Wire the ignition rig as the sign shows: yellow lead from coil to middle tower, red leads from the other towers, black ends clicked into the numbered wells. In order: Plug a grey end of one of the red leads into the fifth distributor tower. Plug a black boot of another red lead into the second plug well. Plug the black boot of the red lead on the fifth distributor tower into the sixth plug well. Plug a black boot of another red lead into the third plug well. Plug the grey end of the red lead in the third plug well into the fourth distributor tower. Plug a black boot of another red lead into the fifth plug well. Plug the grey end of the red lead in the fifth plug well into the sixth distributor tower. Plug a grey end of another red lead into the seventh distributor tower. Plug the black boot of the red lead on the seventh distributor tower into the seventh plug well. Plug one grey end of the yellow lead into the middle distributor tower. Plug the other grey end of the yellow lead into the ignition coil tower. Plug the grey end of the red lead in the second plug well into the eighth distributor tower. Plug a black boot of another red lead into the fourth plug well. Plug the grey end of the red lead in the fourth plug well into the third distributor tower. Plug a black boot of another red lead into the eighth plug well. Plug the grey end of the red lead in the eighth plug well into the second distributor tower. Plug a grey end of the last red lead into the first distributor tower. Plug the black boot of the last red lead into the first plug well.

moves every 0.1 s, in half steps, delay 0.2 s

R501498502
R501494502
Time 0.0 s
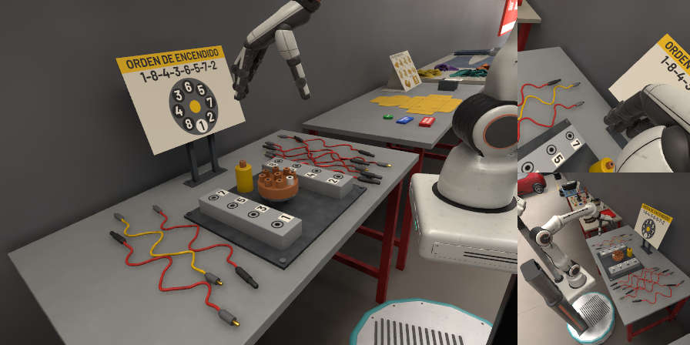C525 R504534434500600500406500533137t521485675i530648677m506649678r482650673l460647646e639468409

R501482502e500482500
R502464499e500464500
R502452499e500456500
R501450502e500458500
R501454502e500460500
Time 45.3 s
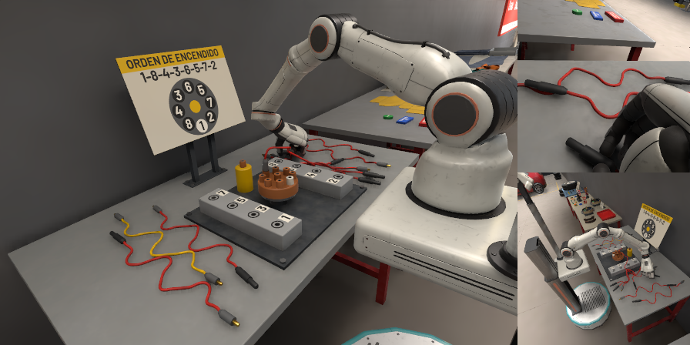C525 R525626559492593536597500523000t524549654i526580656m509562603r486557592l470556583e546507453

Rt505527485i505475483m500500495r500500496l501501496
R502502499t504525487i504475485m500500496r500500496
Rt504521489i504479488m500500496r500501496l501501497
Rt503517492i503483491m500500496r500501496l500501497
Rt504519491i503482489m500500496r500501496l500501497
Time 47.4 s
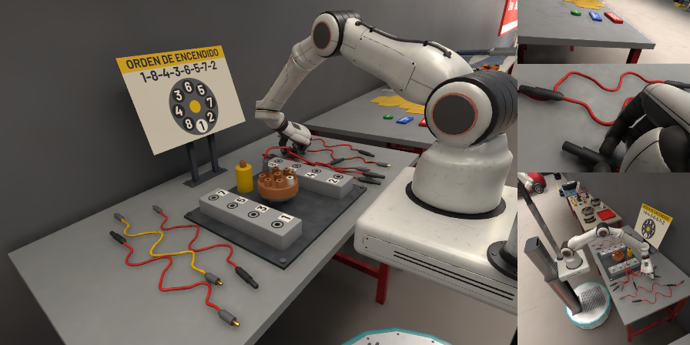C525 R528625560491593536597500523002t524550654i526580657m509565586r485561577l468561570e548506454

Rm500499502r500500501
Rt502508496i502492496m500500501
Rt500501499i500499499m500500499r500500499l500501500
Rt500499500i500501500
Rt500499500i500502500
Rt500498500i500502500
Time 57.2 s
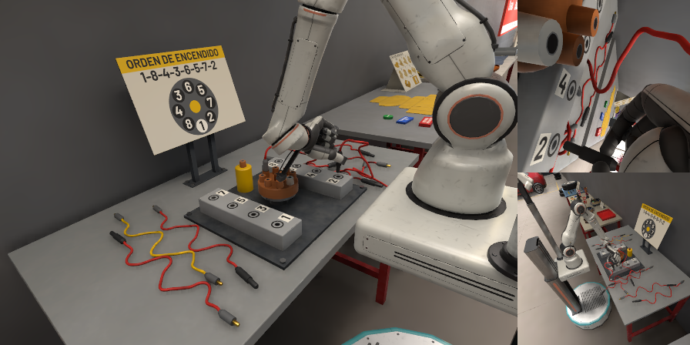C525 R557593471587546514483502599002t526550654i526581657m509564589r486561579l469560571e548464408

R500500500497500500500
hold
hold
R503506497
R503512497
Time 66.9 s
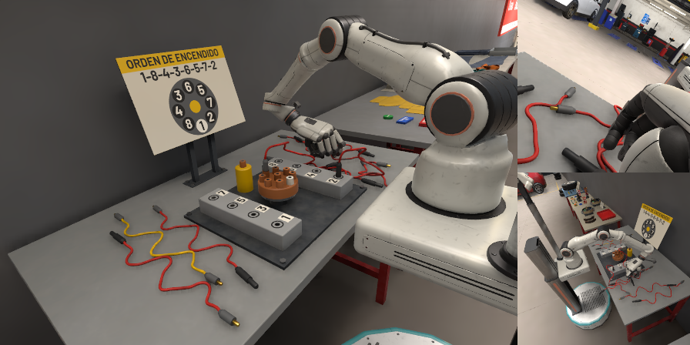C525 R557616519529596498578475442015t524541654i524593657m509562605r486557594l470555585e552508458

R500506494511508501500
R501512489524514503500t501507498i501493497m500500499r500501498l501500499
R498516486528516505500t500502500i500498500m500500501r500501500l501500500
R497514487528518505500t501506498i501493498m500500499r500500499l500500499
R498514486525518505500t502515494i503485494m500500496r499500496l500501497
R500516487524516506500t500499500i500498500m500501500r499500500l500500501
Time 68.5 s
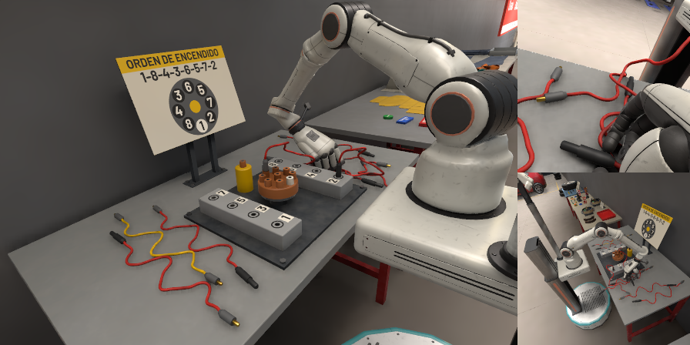C525 R558626517527594522565500424011t524543655i525589656m509562605r486557594l470556585e553501455

hold
Rt500505500i500496501
Rt500503500i500496501
Rt500502500i500496501
Rt500498500i500501501
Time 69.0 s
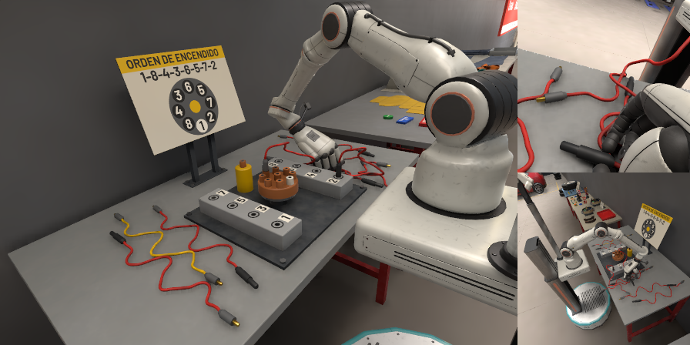C525 R558626517527594522564500424005t524548655i525586656m509562605r486557594l470556585e553501455

Rt501508496i501492497m500500499r500500498l500500499
R500504500t503519490i504482491m500500495r500500496l500500496
Rt504529484i505474484r500500496l501500496
Ri505475485m500500495r500500496l501501496
Rm500500496r500500496l501501496
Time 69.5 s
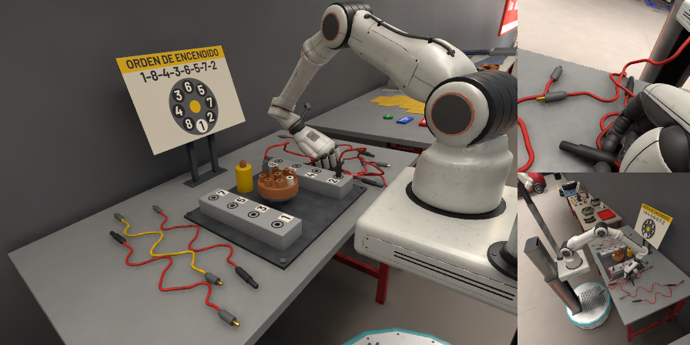C525 R558626517527594522565500424000t525551653i528582655m509562601r486557590l470556581e553502455

R502502499m500500496r500501496
Rm500500496r500501496l500501497
Rm500500496r500501496l500501497
R500504497m500500496r500501496l500501497
Rm500500496r500501496l500501497
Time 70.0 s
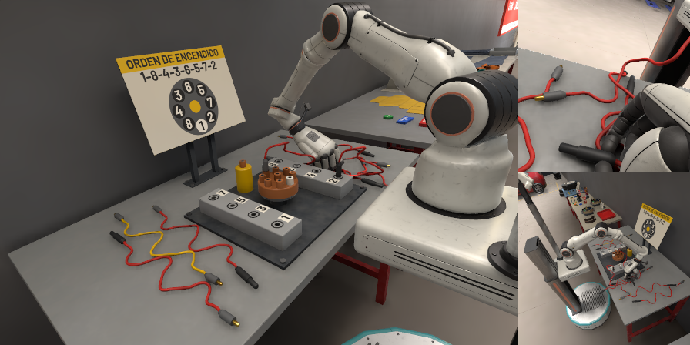C525 R558626517527594523565500424000t524551653i526582654m509562594r486558584l470558576e553502455

hold
Rm500501497r499502498l500501498
hold
hold
R502498499m500501500r500502499
hold
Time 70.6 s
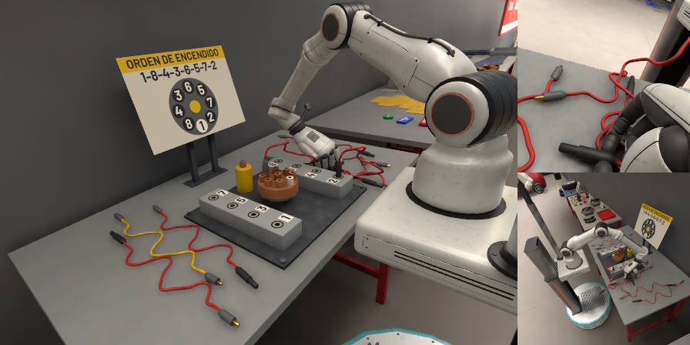C525 R558626517527594523565500424000t524551653i526582654m509563589r486560580l469560572e553502455

hold
hold
hold
Rt504524487i504478488m500500501r500500501l501499501
Rt503513494i502488495m500498507r500497504l501499502
Rt501499500i499501501m500499508r500498507l501498506
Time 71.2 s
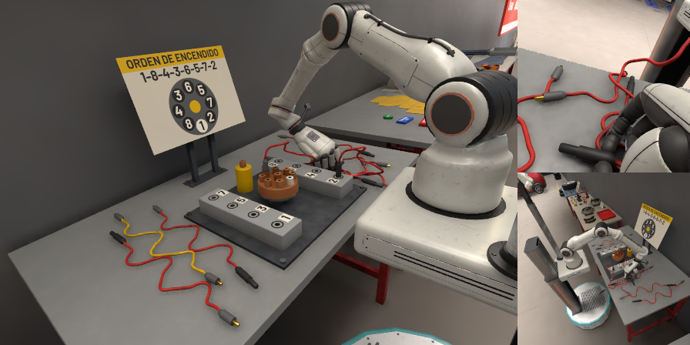C525 R558626517527594522565500424000t524551653i526582654m509564589r486561579l469560572e553501455

Rt501494501i498505502m500498512r500498508l501498507
Rt501495501i499506502m500499509r500499506
Rt501496501i499506502m500500507l500499502
Rt500499500i498506502r500500503l500500502
Ri499506503m500501502r500500503l500500502
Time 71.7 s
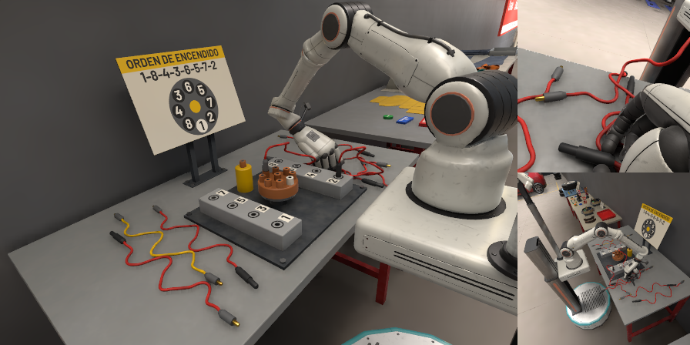C525 R558626518527594522565500424006t524546655i526585655m509561603r486558589l470557580e553501455

R500502497i499505503l500500502
R499502496r500500503l500500502
Rr500499502
Rl501500502
Rl501499501
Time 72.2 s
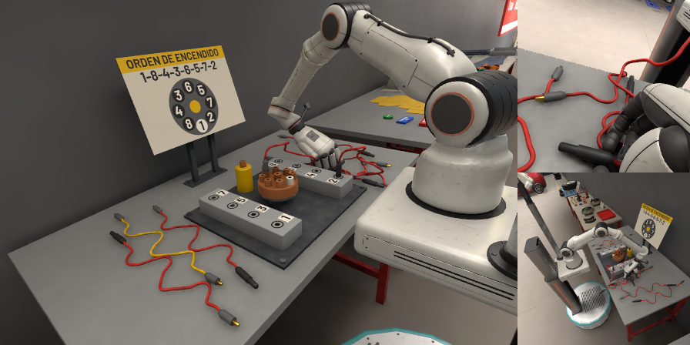C525 R557626518527594522565500424009t524545654i525588656m509562605r486558593l469556583e553501455

Ri498504503l501499501
hold
Rt500505500i500497501
Ri500496501
Ri501496500
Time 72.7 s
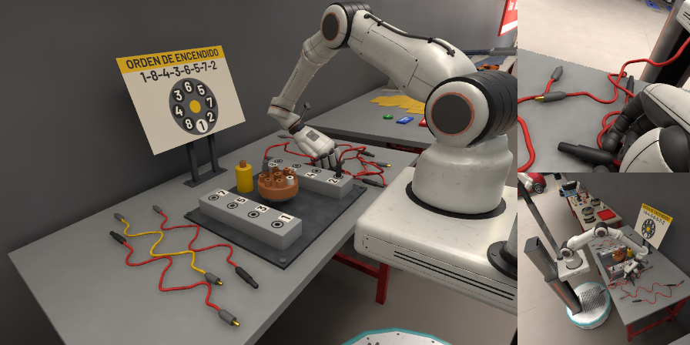C525 R557625518527594522565500424009t524545654i525588656m509562605r486557594l470555584e553501455

R499502498501500502500t500499500i500501500
Rt501509496i502491496m500500498r500500498l500500498
Rt502520490i503481490m500499495r500500496l500500496
Rt504528485i505474485r500500496l501501496
R502500499m500500495r500500496l501501496
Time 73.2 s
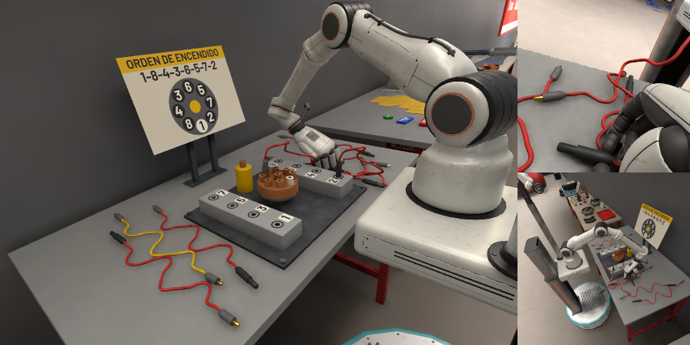C525 R557626517526594522565500424001t525550654i526583655m509562604r486557593l470556583e553501455

Ri505475486m500500495r500500496l501501496
Rr500500496
Rm500500496r500501496l500501497
Rt504527485m500500496r499501496l500501497
hold
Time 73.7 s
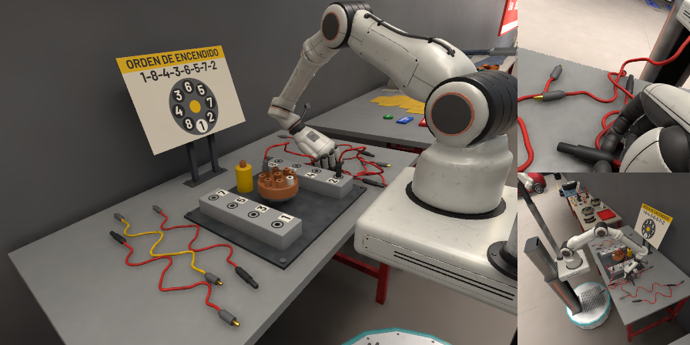C525 R557626517526594523565500424000t525551653i526582655m509562596r487557586l470557577e553501455

R502490499i505475485m500500496r499501497l500501497
R502474499
R498452501m500501497r500502498l500501498
R492430506
R490436506m500502499r500502498
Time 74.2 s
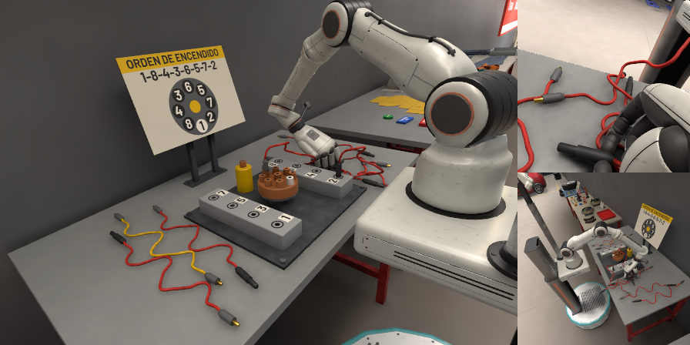C525 R557621517526594523565500424000t524552653i526582655m509562590r486558581l469559573e554498454

R494468502
hold
hold
hold
hold
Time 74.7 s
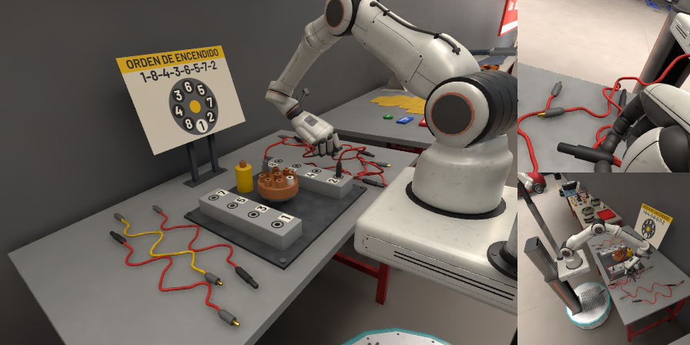C525 R556612519526594522565500424000t524552653i526582655m509564589r486560580l469559572e555494452

R490474503498502504500
R475448511495504510500
R455432525490508519500
R439432533486510527500
R432432537484512534500
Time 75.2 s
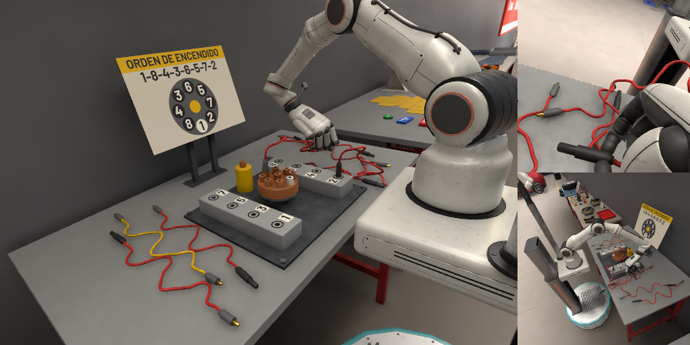C525 R550603521520596518562502422000t524552653i526582655m509564589r486560580l469559572e556494452

R431432533484514537500
R437432525484514540500
R445434513481514542500
R459436498479514544500
R470444483479516544500
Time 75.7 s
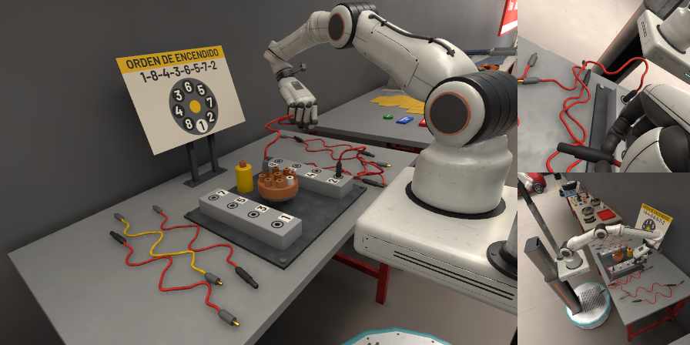C525 R530585527487599501550507413000t524552653i526582655m509564589r486560580l469559572e559504459

R481452466479516544500
R491462455480514541500
R500478448480516541500
R503496442478516542500
R506512440478514542500
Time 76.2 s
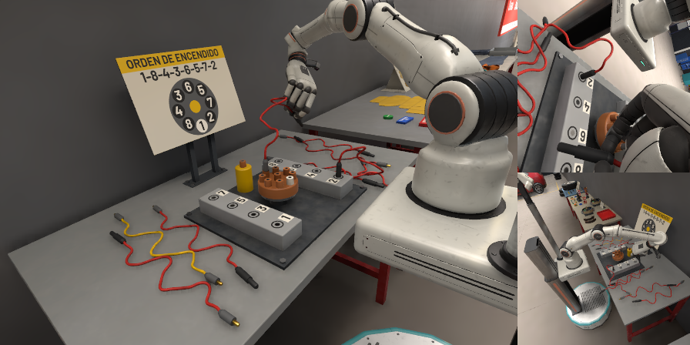C525 R524573516446583487532505405000t524552653i526582655m509564589r486560580l469559572e570494458

R506526440477514541500
R505542441477516541500
R503556442478514539500
R500560450483510530500
R496560461488508520500
